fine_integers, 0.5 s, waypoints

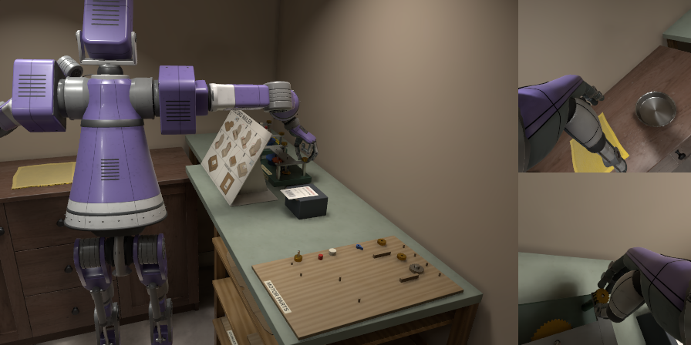R 294 -687 109, 0 0 -100, -45 -89 0, 24, tips 13 27 124, 24 67 125, 7 65 125, -10 41 57. L 496 175 245, 0 0 -100, -100 0 0, 96, tips 15 12 123, 21 -106 124, 4 -106 125, -13 -107 122. Base. Camera -1251 -187 725, 90 -18 -39, -18 -98 4
29374,-68672,10909,-30544,7284,44,2367,1326,2727,12373,2355,6660,12482,655,6526,12474,-994,4115,5710,49562,17499,24531,22205,-22213,4,9600,1503,1200,12308,2110,-10566,12423,399,-10620,12530,-1255,-10690,12154,0,0,0

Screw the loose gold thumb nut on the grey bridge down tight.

29270,-68716,10901,-29958,-9307,47,2253,1424,2717,12375,2357,6561,12483,655,6472,12455,-996,4112,5719,49565,17507,24529,22206,-22220,-4,9600,1500,1199,12308,2111,-10566,12424,399,-10620,12530,-1256,-10691,12154,5,7,1
